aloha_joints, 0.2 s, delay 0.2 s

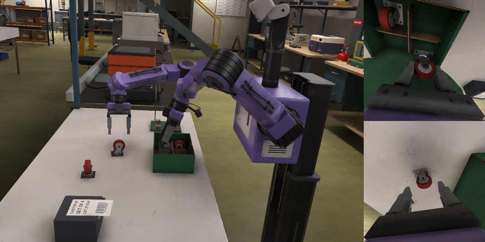R joints 102 26 70 61 -28 -90 -45, 626 -128 96, -5 34 -94, -99 -15 0, 68. L joints 132 15 63 115 -57 -74 113, 432 -6 134, 34 0 -94, -1 100 0, 49. Torso joints 664. Base. Camera 466 1190 626, -7 -94 -33, -100 6 7
[2.311, 0.254, 1.094, 1.999, -0.987, -1.288, 1.966, 0.52, 1.782, 0.456, 1.216, 1.060, -0.481, -1.565, -0.779, 0.72, 0.664, 0.000, 0.000, 0.000]

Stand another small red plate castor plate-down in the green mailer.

[2.228, 0.206, 1.024, 2.003, -1.139, -1.198, 2.022, 0.42, 1.712, 0.415, 1.209, 1.029, -0.519, -1.504, -0.848, 0.72, 0.663, 0.000, 0.000, 0.000]
